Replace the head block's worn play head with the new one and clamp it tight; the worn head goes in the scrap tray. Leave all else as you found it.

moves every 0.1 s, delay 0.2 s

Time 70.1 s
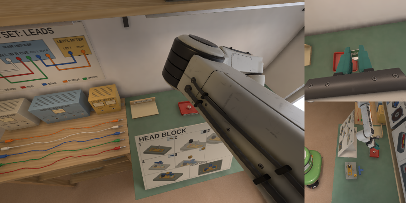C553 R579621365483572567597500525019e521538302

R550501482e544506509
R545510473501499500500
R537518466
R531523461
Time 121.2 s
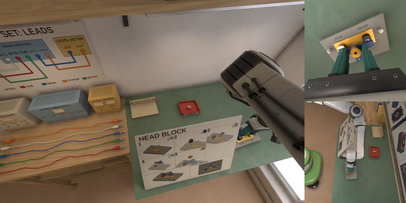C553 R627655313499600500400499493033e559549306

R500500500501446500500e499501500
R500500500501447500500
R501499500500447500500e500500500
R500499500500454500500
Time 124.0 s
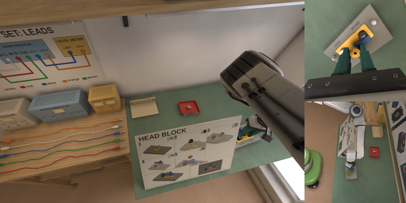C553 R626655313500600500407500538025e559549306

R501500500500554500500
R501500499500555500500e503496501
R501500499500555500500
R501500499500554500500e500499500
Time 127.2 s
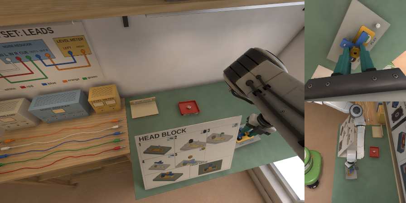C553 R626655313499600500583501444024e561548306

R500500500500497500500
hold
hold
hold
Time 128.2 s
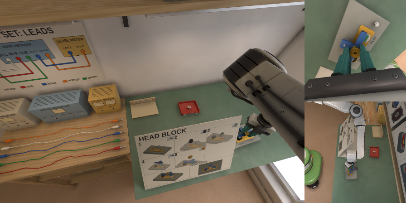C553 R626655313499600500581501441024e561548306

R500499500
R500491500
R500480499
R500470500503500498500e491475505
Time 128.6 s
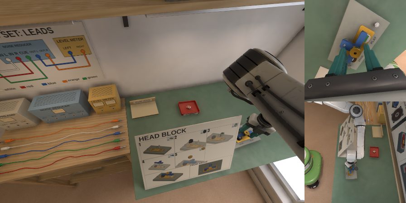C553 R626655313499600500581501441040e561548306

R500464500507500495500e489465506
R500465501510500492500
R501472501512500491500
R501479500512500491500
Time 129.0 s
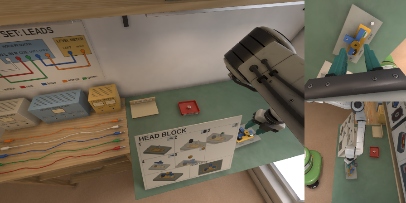C553 R626644313502600505581501441040e557538308

R501484500511500492500
R500487500510500492500
R501489500509500493500
R501492500507500495500
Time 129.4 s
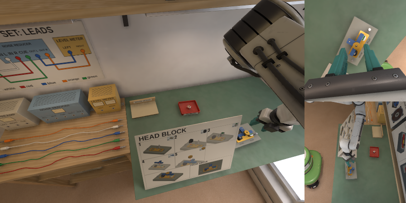C553 R627633313517596523581500442040e552528309

R500494501505500496500
R500495500504500497500
R500496500503500498500
hold
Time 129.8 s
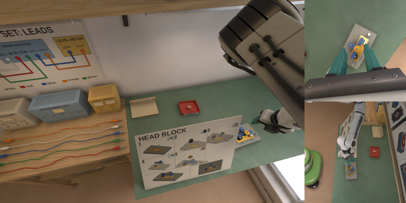C553 R627630313524591532581499441040e549526309

hold
hold
hold
hold
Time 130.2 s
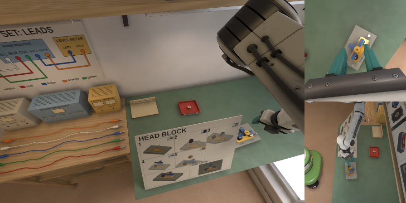C553 R627629313525591534581499441040e548526308

hold
hold
hold
hold
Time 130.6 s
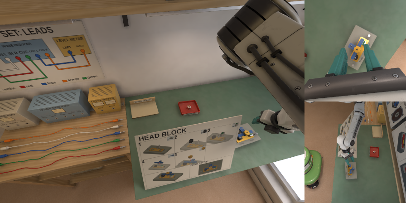C553 R627629313525591534581499441040e548526308

hold
hold
hold
hold
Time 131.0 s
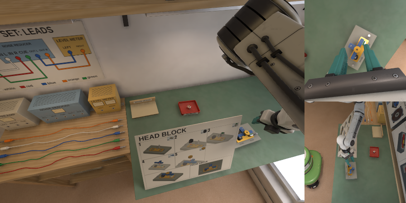C553 R627629313525591534581499441040e548526308

done
